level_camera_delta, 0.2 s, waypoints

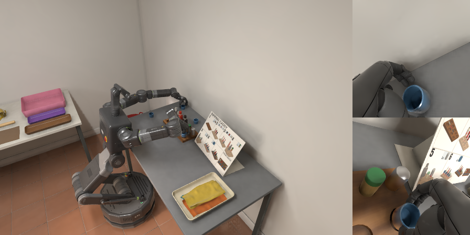R 36 1219 1482, 0 100 0, 94 0 -35, 40, tips 15 19 124, 24 73 125, 6 74 125, -10 43 56, -22 42 51. L 40 1248 1945, 1 100 0, -75 1 -66, 64, tips 15 -7 124, 24 -87 126, 6 -87 126, -10 -40 66, -21 -40 59. Base. Camera 1281, -1 58 81, 100 2 0

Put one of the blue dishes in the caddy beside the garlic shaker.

R500507500500500500486t502519496i499490498m501489497r500500500l500500500 L500500500500500500499i500501500m500500500r500500500l499500499 B500501501
